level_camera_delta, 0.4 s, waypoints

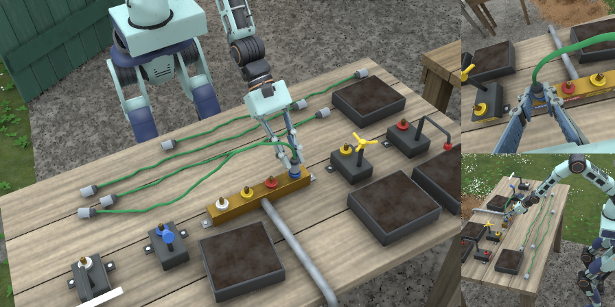R 75 813 784, 32 69 -65, -90 1 -44, 23. Base. Camera 900, -6 71 71, 100 9 0

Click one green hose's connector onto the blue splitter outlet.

R500530502503500502479 B500500500
